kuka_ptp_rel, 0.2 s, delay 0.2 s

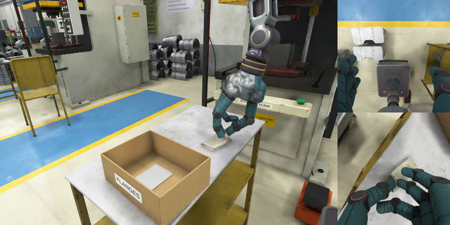R joints 106 44 21 133 3 -27 -49, 113 -645 778, 17 -22 -96, 60 -75 28, 0, tips 0 -9 228, 37 33 235, 0 20 237, -37 -29 185. L joints -38 51 -28 101 4 38 104, 653 -5 1031, 0 0 -100, 0 -100 0, 202, tips 0 120 232, 37 -117 234, 0 -117 234, -37 -117 234. Torso joints 222. Camera 813 -346 1169, -70 -60 -39, -64 77 -4

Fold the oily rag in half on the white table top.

R: PTP_REL {A1 0.20, A2 0.13, A3 0.11, A4 0.04, A5 -0.15, A6 -0.25, A7 0.20}
R: GRIP(0.0)
